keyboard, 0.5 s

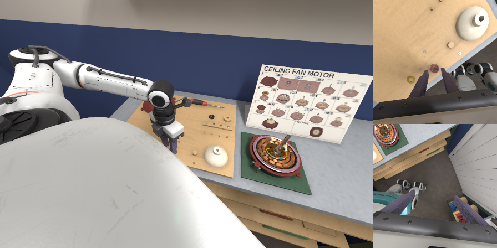R 401 98 -236, 0 100 0, 65 0 -76, 128. L -67 470 318, 0 100 0, 68 0 -73, 42. Base. Head 49 46. Camera 527, 0 72 70, 100 0 0

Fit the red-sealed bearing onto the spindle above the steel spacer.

L> f1 e3 z2
